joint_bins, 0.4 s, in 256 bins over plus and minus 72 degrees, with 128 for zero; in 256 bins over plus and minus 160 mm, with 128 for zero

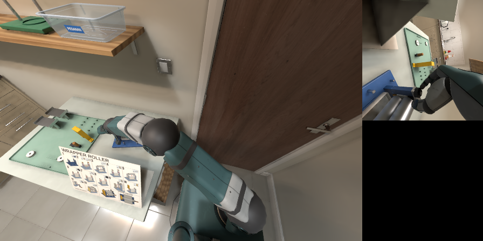R joints -71 52 75 6 -47, 317 701 158, 52 15 -84, -29 96 0, 19, tips 15 23 124, 15 71 125, 6 43 74. Torso joints 660. Base. Camera 12 189 803, 59 13 -80, 21 -98 0

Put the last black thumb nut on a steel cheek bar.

128 128 128 127 128 32 128 133 128 128 124 128 128 128 128 128 128 128 128
